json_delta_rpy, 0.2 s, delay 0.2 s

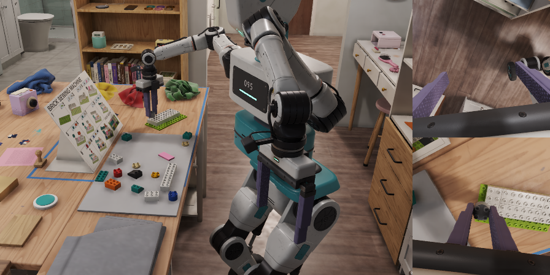R 243 -650 72, 0 1 -100, -90 -43 -1, 30. L 354 471 287, 0 0 -100, 0 -100 0, 128. Base. Camera 838 1064 861, -41 -79 -45, -89 45 1

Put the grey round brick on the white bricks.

{"right": {"position": {"x": -1.6, "y": -2.4, "z": -4.3}, "grip": 0.16}}
